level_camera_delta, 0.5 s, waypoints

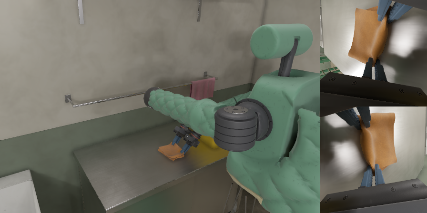R 124 922 1457, -50 79 -36, -68 -62 -39, 9. L 178 922 1360, -57 78 -25, 69 62 38, 9. Base. Camera 948, 1 40 92, 100 -3 0

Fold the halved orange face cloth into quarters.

R500496500500500500516 L500500500500500500497 B500500500
